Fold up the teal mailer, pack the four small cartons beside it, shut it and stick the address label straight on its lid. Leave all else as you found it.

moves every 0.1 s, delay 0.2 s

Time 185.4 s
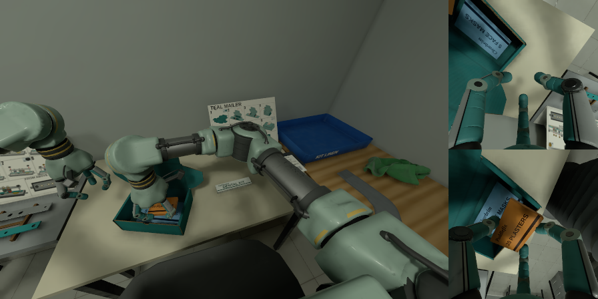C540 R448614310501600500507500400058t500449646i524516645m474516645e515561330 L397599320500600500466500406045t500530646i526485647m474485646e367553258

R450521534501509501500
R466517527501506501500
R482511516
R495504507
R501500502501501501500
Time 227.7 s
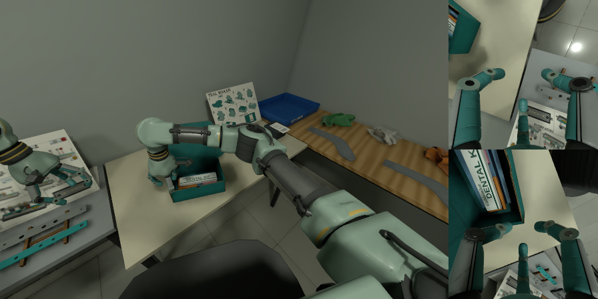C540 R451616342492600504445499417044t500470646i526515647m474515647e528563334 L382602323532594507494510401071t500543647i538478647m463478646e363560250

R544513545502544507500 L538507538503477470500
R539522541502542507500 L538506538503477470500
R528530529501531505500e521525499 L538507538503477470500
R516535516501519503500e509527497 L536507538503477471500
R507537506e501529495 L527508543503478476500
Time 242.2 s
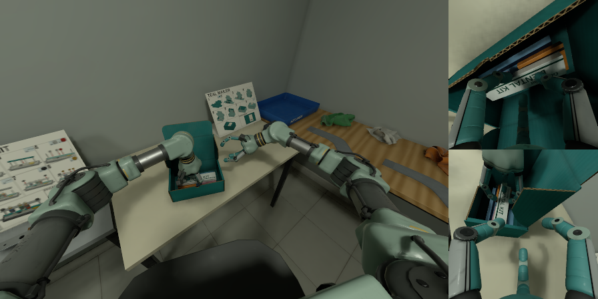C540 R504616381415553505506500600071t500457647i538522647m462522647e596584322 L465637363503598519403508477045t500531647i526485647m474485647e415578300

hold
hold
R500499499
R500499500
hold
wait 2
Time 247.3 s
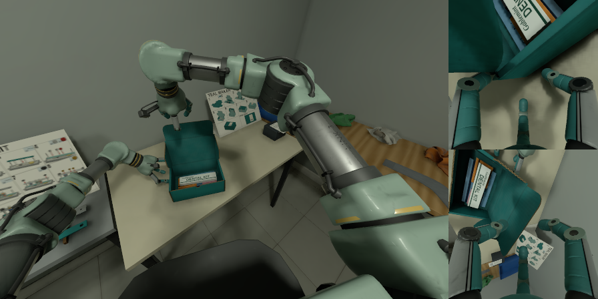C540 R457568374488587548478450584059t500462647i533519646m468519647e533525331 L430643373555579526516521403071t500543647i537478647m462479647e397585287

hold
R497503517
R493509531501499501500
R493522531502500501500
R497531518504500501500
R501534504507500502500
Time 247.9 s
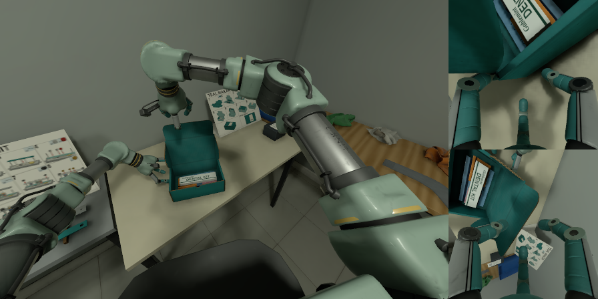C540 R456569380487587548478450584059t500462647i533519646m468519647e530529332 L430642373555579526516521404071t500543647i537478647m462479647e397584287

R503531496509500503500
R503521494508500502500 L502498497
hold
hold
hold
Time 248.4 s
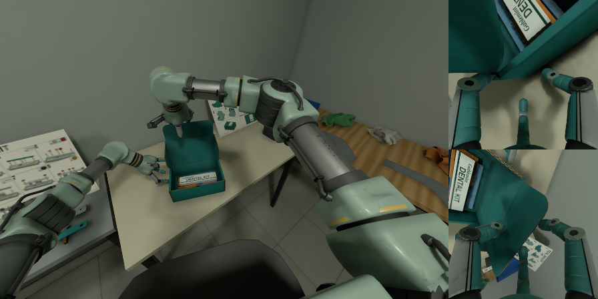C540 R455581382486582556479442579059t500462647i533519646m468519647e533536334 L430642373555579526516521403071t500543647i537478647m462479647e397585287

hold
hold
Rt500505500i497498500m503498500
Ri496498500m504498500
Rt500505500i496498500m504498500
Rt500505500i496498500m504498500
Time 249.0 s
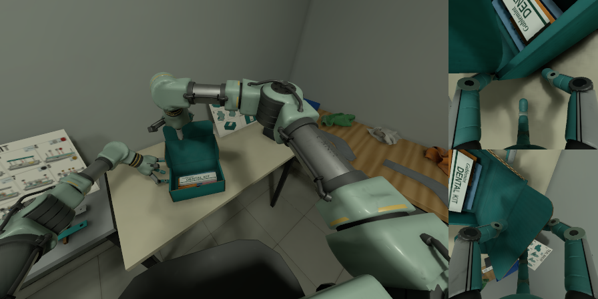C540 R455582382486581557480442578056t500465647i532518646m469518647e533536334 L430642372555579526516521403071t500543647i537478647m462479647e397585287

Rt500505500i496498500m504498500
Rt500505500i496498500m504497500
Rt500505500i496498500m504497500
Rt500505500i496498500m504497500
Rt500505500i496498500m504498500
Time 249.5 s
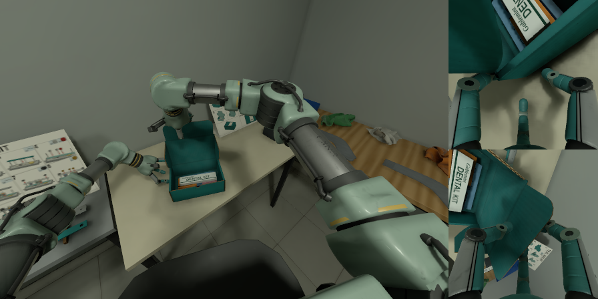C540 R455582382486581557480442578042t500472647i526515646m475515646e533536334 L430642372555579526516521403071t500543647i537478647m462479647e397585287

Rt500505500i496498500m504498500
Rt500505500i496498500m504498500
Rt500505500i496498500m504498500
Rt500505500i496498500m504498500
Rt500505500i496497500m504498500
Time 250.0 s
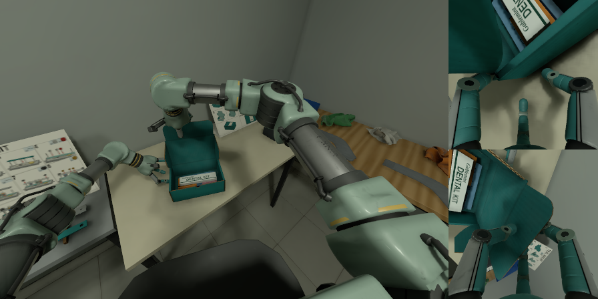C540 R455582382486581557480442578028t500480647i520512646m480511647e533536334 L430642372555579526516521403071t500543647i537478647m462479647e397585287

Rt500503500i496497500m504497500
Rt500500499i496497500m505497500
Ri496497500
Rt500500499i495497499m505496499
Ri495497500m505496500
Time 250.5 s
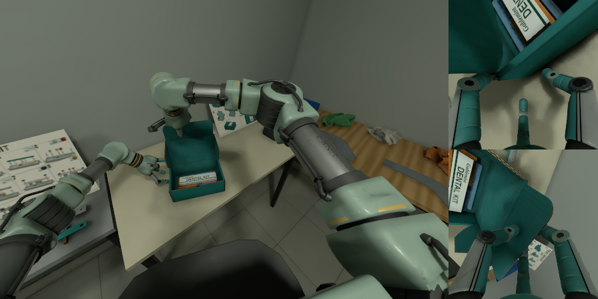C540 R455581382486581557479442579019t500483647i515509647m485509647e533536334 L430642373555579526516521403071t500543647i537478647m462479647e397585287

Ri495497500m505497500
Rt500501500i496497500m505496500
Ri495496500m506496499
Ri494496499m507495499
Ri494496499
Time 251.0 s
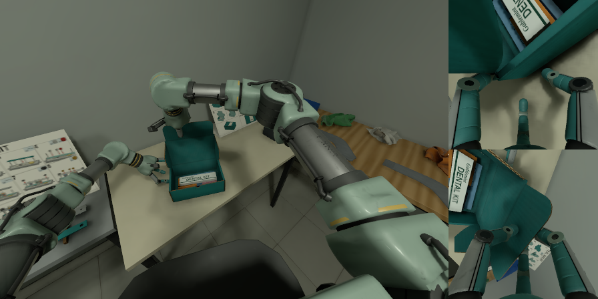C540 R455581382486581557479442579012t500481647i510506647m490507648e533536334 L430642373555579526516521403071t500543647i537478647m462479647e397585287

Rt500507497i492495495m509494494
hold
hold
hold
hold
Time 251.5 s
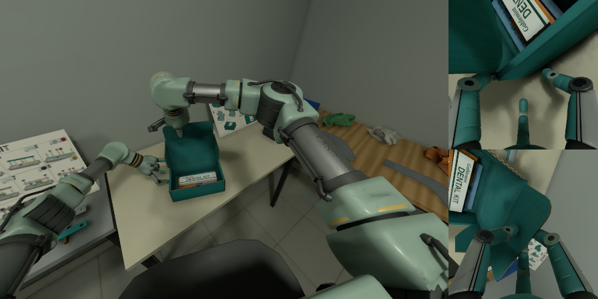C540 R455581382486581556479442579005t500482647i506503646m494504646e533536334 L430642373555579526516521403071t500543647i537478647m462479647e397585287

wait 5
R502500496508500502500
R503501493516500504500
R504503488522500506500
R505503485524500507500
R506505482525499507500
R506506480525499507500
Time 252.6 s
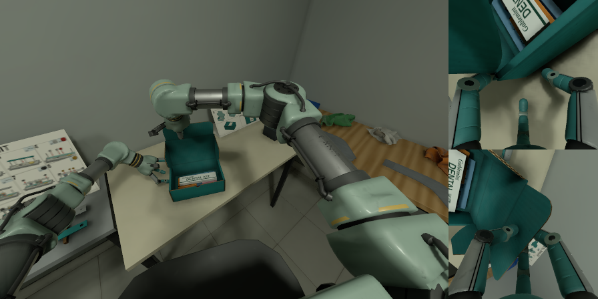C540 R456582380483571568482430569006t500482647i506504646m494505646e537537335 L430642373555579526516521403071t500543647i537478647m462479647e397585287

R506508479525500506500
R506510478523500506500
R506513477520500506500
R507516477517500505500
R507519477514500504500
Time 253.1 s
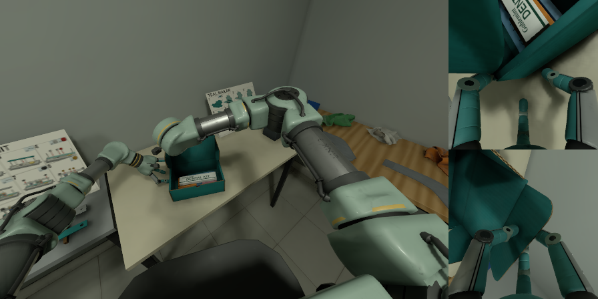C540 R457583373478545587488411543006t500483646i506506646m494505646e538542336 L430642373555579526516521403071t500543647i537478647m462479647e397585287

R506522479512500503500e495537502
R505523482511500503500e498545501
R504524485510500503500e499552499
R503525490509500502500i494496496e503553498
R502524494507500502500t500502499i493495495m508495495e503549496
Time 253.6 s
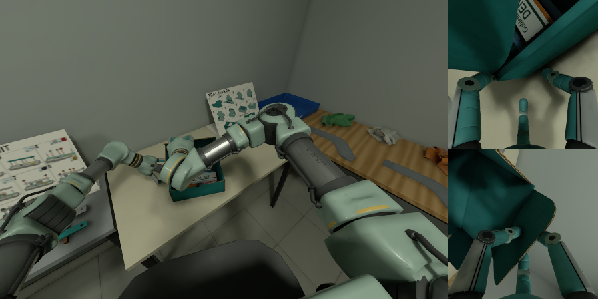C540 R459590366475527593493404526002t500487644i506504646m494504646e536557337 L430643373555579526516521403071t500543647i537478647m462479647e397585287

R502524499506500501500t500503499i492494495m509494495e502540495
R502523500504500501500t500503499i491494495m510493494e503533495
R503519496t500503499i490493494m511492493e504533494
R504516489t500503499i488491493m512491492e506536493
R507515480t500504498i487491492m513490491e506543489
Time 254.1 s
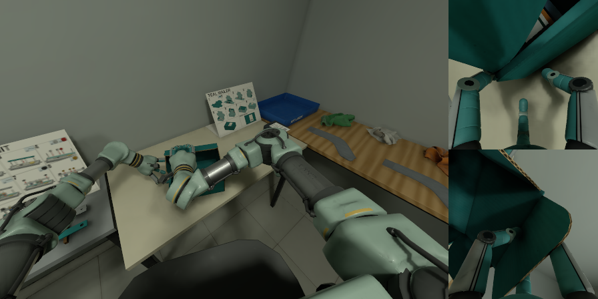C540 R459596364475518595496402518001t500489644i506505646m494505646e537570336 L430642373555579526516521404071t500543647i537478647m462479647e397585288

R508516474t500504498i486490491m514490490e506549486
R510518469t500505497i485490490m516489489e506555480
R510518469t500506497i485490489m517489489e506556477
R508513476t500507496i484489488m517489488e504542481
Rt500509495i482489487m518489487
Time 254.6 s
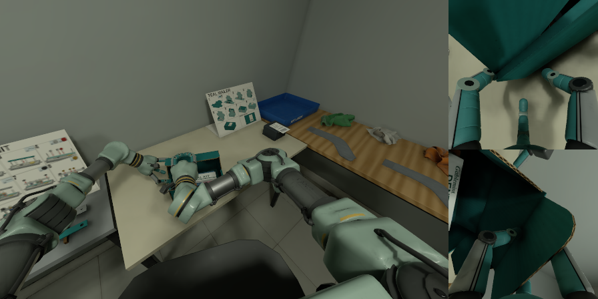C540 R462602355474518595496402517000t500490644i505504646m495504646e539592330 L430643373555579526516521403071t500543647i537478647m462479647e397585288

Rt500510495i481489487m519489486
Rt500511494i480489486m520488485
Rt500512494i480489485m521488484
Rt500513493i479488484m522488483
hold
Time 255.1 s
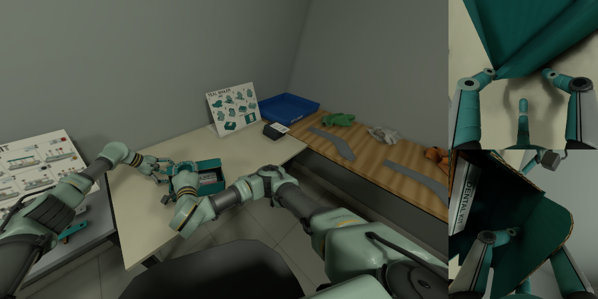C540 R463604351475518595496402517000t500489644i505503646m495503646e540598326 L430642373555579526516521403071t500543647i537478647m462479647e397585287

Rt500509496i485492489m515491489
Rt500501500i498499497m502499497
Rt500496502i507504500m493504500
Rt500495503i508504501m492504501
Rm493503501
Rt500498501i505502501m495502501
Ri503501501m497501501
R502498498
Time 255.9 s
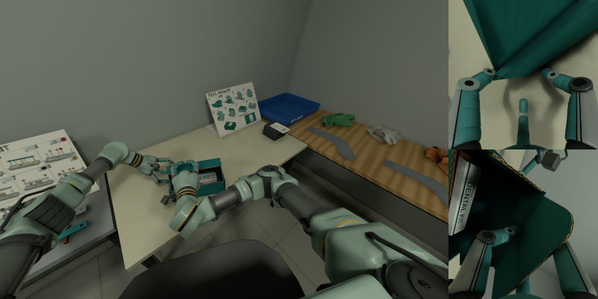C540 R463605350475518595496402517014t500484647i512508646m488508646e540598326 L430642373555579526516521403071t500543647i537478647m462479647e397585287

R503493494499500500500
R504488490497500499500m499500500
R504484486496500499500i500499500
R504482484496500499500i499499500m500499500
R504481484495500499500m501499500e492521485
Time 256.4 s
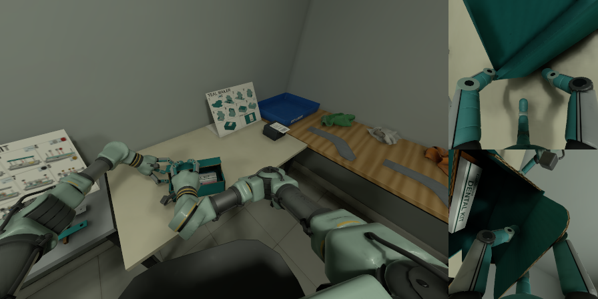C540 R464602348475521595495402520017t500484647i515509647m485509647e540600325 L430642373555579526516521403071t500543647i537478647m462479647e397585287

R505482484496500499500m502499499e491524482
R504487489497500499500i499499499e492520484
Ri499499499e496510492
R502495497i499499499
hold
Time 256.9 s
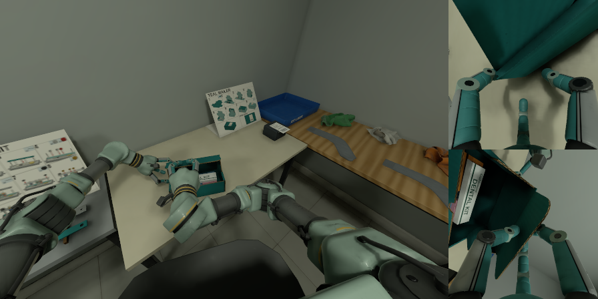C540 R465597344475526593493403525015t500484647i514508647m487508647e537608319 L430642373555579526516521403071t500543647i537478647m462479647e397585287

hold
hold
Rt500505500i496497500m504498500
hold
Rt500506500i496497500m504497500
Rt500506500i495497500m505497500
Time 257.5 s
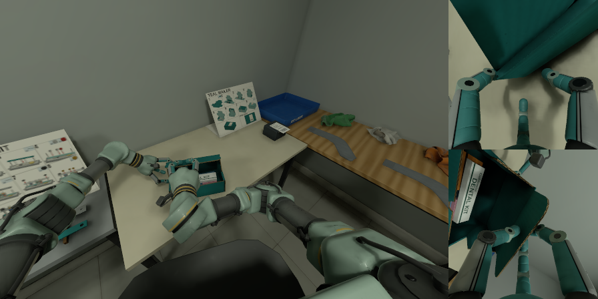C540 R465596343475526593493403525010t500488647i512507647m489507647e536609318 L430642373555579526516521403071t500543647i537478647m462479647e397585287

Rt500502500i494497500m505497500
Rt500500499i494496499m505496499
Rt500503498i496497497m503497498
Rt500516492i483489487m517489488
Rt500528483i470482473m529482474
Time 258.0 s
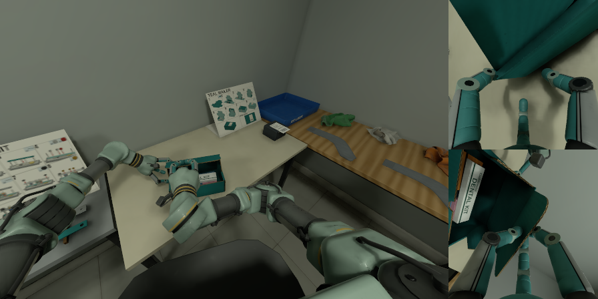C540 R465596343475526593493403525004t500489647i508506648m492506648e536609318 L430642373555579526516521403071t500543647i537478647m462479647e397585287

Rt500534475i464477461m536478461
Rt500532476i465477463m535477463
hold
hold
R502503496
R502508494502500501500
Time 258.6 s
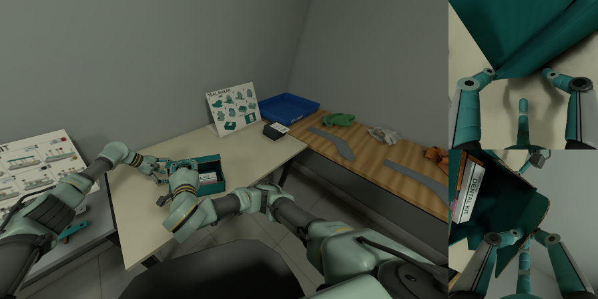C540 R465597343475526593493403525000t500494646i505506646m495506646e536609318 L430642373555579526516521403071t500543647i537478647m462479647e397585287

R503513493503500501500
R503516493503500501500e508506497
R503517495503500501500
R502519497503500501500
R501518500503500501500
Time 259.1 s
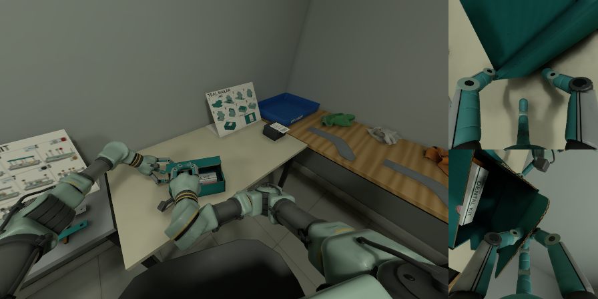C540 R466601342475523594494403522000t500494646i505506646m495506646e538611317 L430642373555579526516521403071t500543647i537478647m462479647e397585287

R500517503503500501500
R499513507503500500500 Li501502500
R498511510502500500500
R498507509501500500500 Li502504500
Li503505500
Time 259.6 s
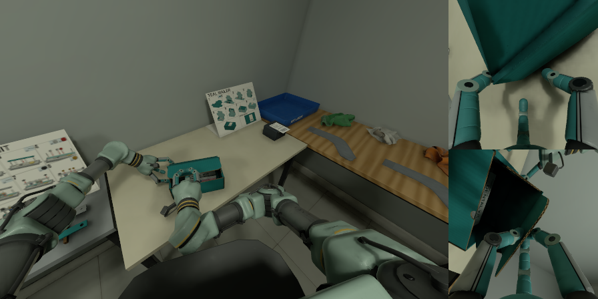C540 R465606343475518595495402517000t500493646i504506646m495506646e541611318 L429642373555579526517520404072t500543647i535472646m462479647e397585288

Li504508500
Li505510500
Li506511500
Li506512500
R499502503 L503499498i507512500
R500498502499499500500 L502499500i507513500
R500493502500499500500 L501499502501501500500i507514500
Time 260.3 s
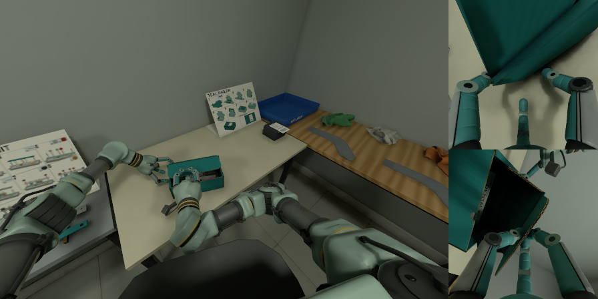C540 R465607344475516595496401516000t500493646i504507646m495507646e541610319 L429642374555579527518520404072t500543647i534471646m462479647e397584288

R499489506502499501500 L501499503i507514500
R498487510504499501500e501482513 L501499504i507514500
R496485515505499501500e501477516 L501498504501501501500i507514500
R495485519505500501500e501475517 L501498504i507512499
R495486522505500502500t500530477e501474517 L502498503500500501500
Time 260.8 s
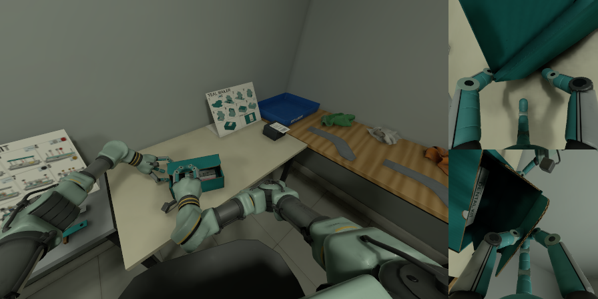C540 R465603346473512596497401512000t500494646i504506646m495506646e542606321 L428642375555579527518520404070t500543647i538480647m462479647e399584289

R494488523506500502500e501474516
R494490524506500502500m534477464e501474516 Li506507500
R494491524506500501500 Li505503500
R496494518504500501500 L503498498501501500500i505502500
Li505500500
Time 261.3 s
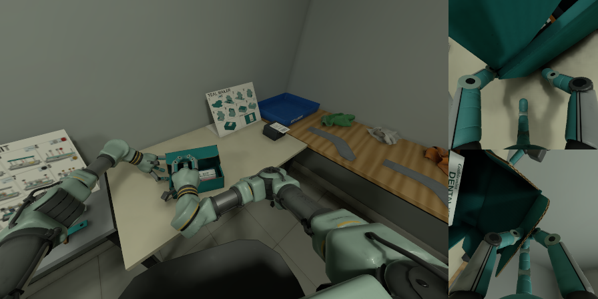C540 R462598354473504596499400504000t500494646i504506646m495506646e541598327 L428642377555579527519520404070t500543647i539485646m462479647e401583291

Li504500500
Li504499500
Li505501500
Li504501500
Li503501500
R501500502t500529478i468478466m532478466 Li502500500
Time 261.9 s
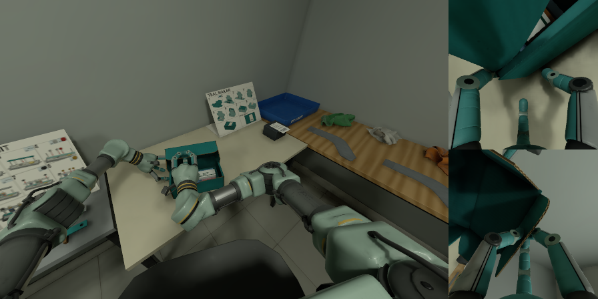C540 R462597357473502596499400502000t500494646i505506646m495506646e542595328 L428642376555579527518521404072t500543647i541482646m462479647e401583290

R499500506504500501500t500526481i470479470m530479470
R498501512509500502500t500525483i472480473m528480473 Li501499500
R497503515513500504500t500523484i473481475m527481475 L502499498i500499500
R496504517515500504500t500523485i474482477m526482477 Li500499500
R497506516516500504500t500522486i475482478m525482478e494494502
R497507515515499504500 Li500501500
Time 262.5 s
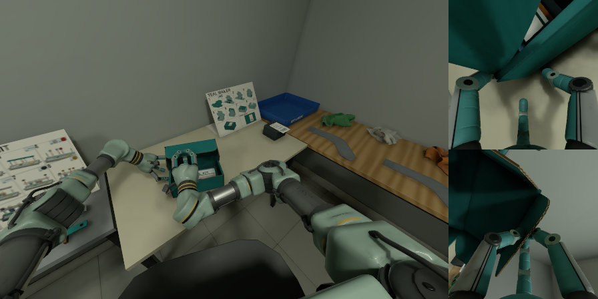C540 R461598361474490596503400491000t500494646i505506646m495506646e541594328 L428642376555579527518521404072t500543647i539478647m462479647e401584290

R497507513511499503500t500521486i476482479m524483479 Li500501500
R498506512i476483479
R498506510 Li499503501
R499505508t500521487i476483480m524483480
R500504505 Li499504500
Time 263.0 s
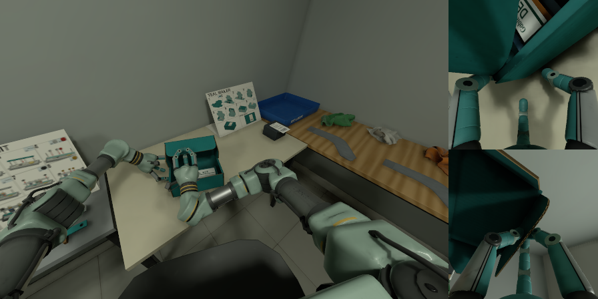C540 R459600366473476593507403477000t500493646i505506646m495506646e539593328 L429642376555579527518521404073t500543647i539476647m462479647e401584290

R500502502i477483480 Li499505500
R502499495m523483480 Li499505499
R504496489498501500500
R505493483493500498500 Li499505499
R506490480488500497500e506499501
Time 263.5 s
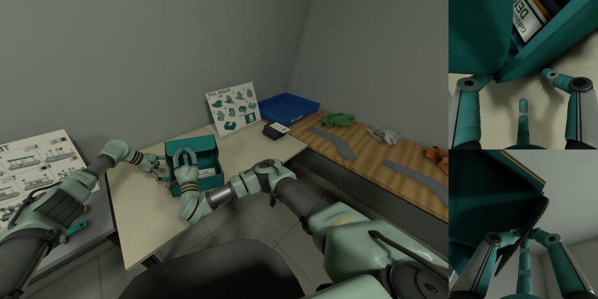C540 R459601366474476593507403476000t500493646i505506646m495506646e539594328 L429642376555579527518521404072t500543647i538478647m462479647e401584290

R506488480482500495500e505498501
R506487481478501494500e505498501 Li498502500
R505485483476500494500e502499500 Li499500500
R504484486474500493500e499500500 Li499499501
R503483491474500493500e495500500
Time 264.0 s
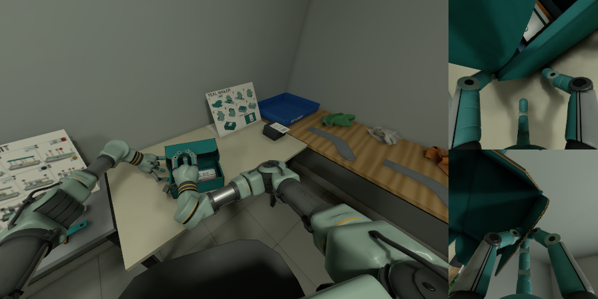C540 R461598359473499596500400499000t500493646i505506646m495506646e541595328 L429643376555579527518521404070t500543647i538481646m462479647e401584290

R502483494476500494500e492500499 Li500498500
R501487496483500496500
hold
R501496498496500499500
hold
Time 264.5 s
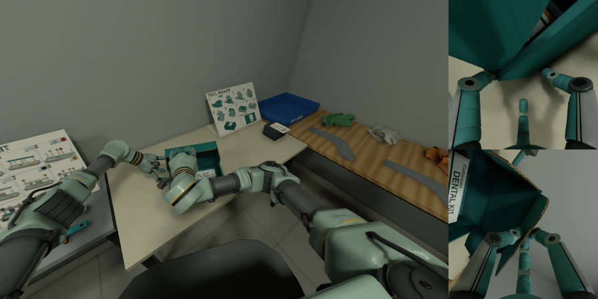C540 R462594356474528592493404527000t500493646i505506646m495506646e539595327 L429643376555579527518521404071t500543647i537479647m462479647e401584290

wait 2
Rt500516490i482487486m518487486
Rt500506497i493495496m507495496
Rt500499500i501500500m499500500
Rt500498500i502501500m498501500
Rt500497500i503501500m497501500
Rt500497499i503502499m497502499
Rt500488499i511505500m489505500
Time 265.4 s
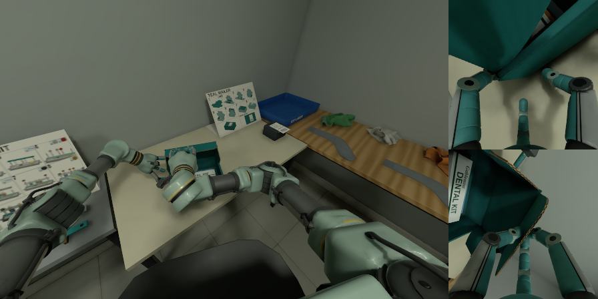C540 R462594356475530592492404529004t500490647i507507646m493507646e539595327 L428643376555579527518521404071t500543647i537479646m462479647e401584290

Rt500481500i518508500m481508500
Rt500475500i523511501m477511501
Rt500478500i521510500m479510500
Ri514507500
Rm493504500
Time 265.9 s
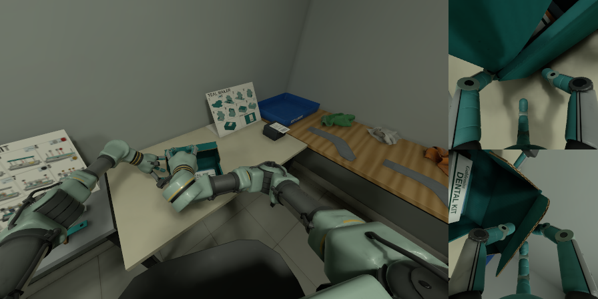C540 R462594356475530592492404528047t500467647i526516647m473516647e539595327 L429643376555579527518521404071t500543647i537479646m462479647e401584290

hold
hold
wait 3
Re502484508
Re503471514
Re502459518
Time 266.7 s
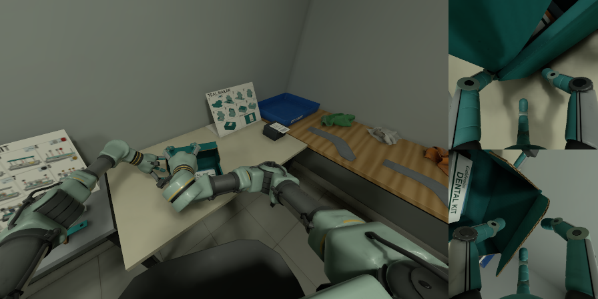C540 R462594356475530592492404528069t500457646i536521646m463521647e539595327 L429643376555579527518521404071t500543647i537479646m462479647e401584290

Re502453519
Re499450517
Re497447515
Re493445512
Re492443510
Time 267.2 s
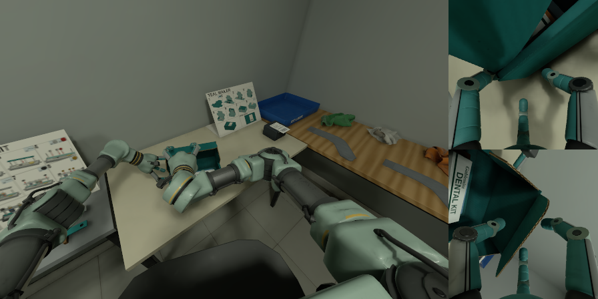C540 R461594356474529592492404528069t500457646i536521646m463522647e539578334 L429643376555579527518521404071t500543647i537479646m462479647e401584290

R502497497498500499500e492447507
R504493491493500498500e494455504
R505489485487500497500
R506486480480500495500
R504481484474500493500
